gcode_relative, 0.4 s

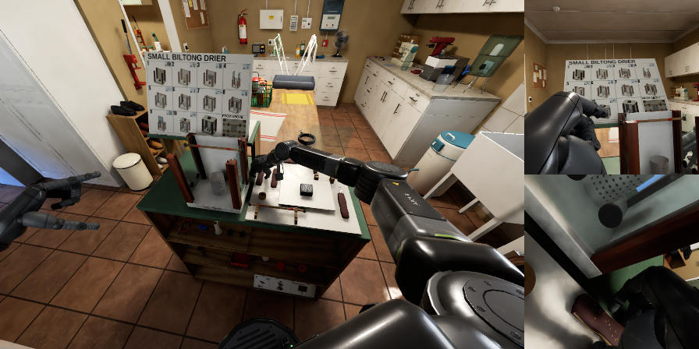R 632 -218 25, 28 -12 -95, 47 88 3, 23, tips 15 20 124, 15 73 126, 7 44 74, -10 40 66, -21 39 60. L 441 249 264, 25 -83 -50, -73 18 -66, 72, tips 15 12 123, 16 -106 124, 6 -44 74, -10 -40 66, -21 -39 60. Base. Head -20 42. Camera 71 -27 576, 70 -25 -67, -34 -94 0

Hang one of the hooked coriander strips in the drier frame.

T1 G91 G1 X-0.2 Y0.4 Z0.2 A0.0 B0.0 C0.0 S18.2
T1 M100 (thumb) -0.6 4.4 -0.1
T1 M100 (index) 0.0 -4.4 0.0
T2 G91 G1 X4.2 Y-20.2 Z13.4 A6.6 B-0.7 C-0.5 S61.3
T2 M100 (thumb) 0.0 -12.1 2.0
T2 M100 (index) -0.9 6.0 1.9
